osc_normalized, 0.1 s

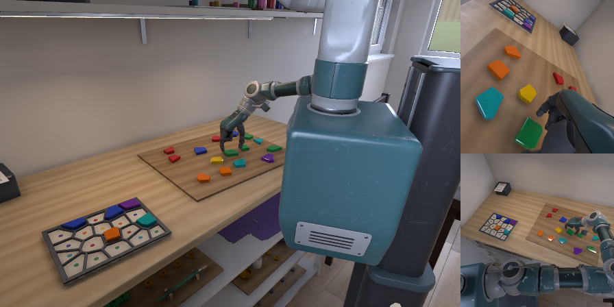R 352 -532 44, 0 1 -100, 75 66 0, 39, tips 15 10 124, 15 84 126, 6 43 74, -10 40 66, -21 39 59. Base. Camera 87 480 503, 23 -88 -42, -96 -27 2

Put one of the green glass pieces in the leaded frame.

[0.004, 0.000, -0.034, 0.000, 0.000, 0.000, 0.33, 0.000, 0.007, 0.000, 0.000, -0.007, 0.000, 0.000, 0.000, 0.000, 0.000, 0.000, 0.000, 0.000, 0.000, 0.000, 0.000, 0.000, 0.000]
